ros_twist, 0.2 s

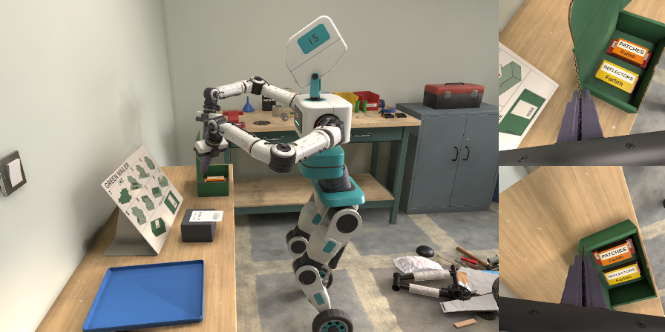R 587 -131 166, 16 20 -97, -83 56 -2, 2. L 578 155 149, 32 -41 -86, -81 -58 -2, 2. Base. Camera 419 1564 698, -3 -93 -36, -100 4 -3

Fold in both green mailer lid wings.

right_twist: {linear: {x: -0.024, y: 0.021, z: -0.002}, angular: {x: -0.01, y: -0.06, z: -0.69}}
right_gripper: {position: 0.000}
left_twist: {linear: {x: -0.036, y: -0.025, z: -0.006}, angular: {x: -0.04, y: -0.07, z: 0.72}}
left_gripper: {position: 0.000}
cmd_vel: {linear: {x: 0.000, y: 0.000}, angular: {z: 0.00}}
